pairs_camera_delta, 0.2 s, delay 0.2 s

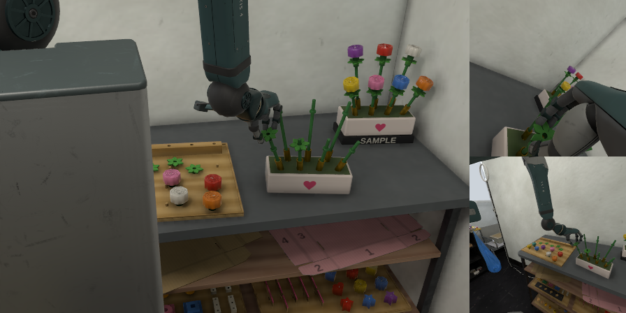R 70 -58 1079, 16 65 74, 51 -70 50, 26, tips 15 22 124, 24 58 126, 7 68 125. Base. Camera 669, 2 -86 -51

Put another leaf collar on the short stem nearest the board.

position x=+2 y=+3 z=+3 rotation rx=+0.2 ry=+0.1 rz=-0.2 grip=-15 thumb thumb_x=+0 thumb_y=+4 thumb_z=-1 index index_x=+0 index_y=-3 index_z=-2 middle middle_x=+0 middle_y=-2 middle_z=-1 | base forward=+0 left=+0 turn_left=+0.0
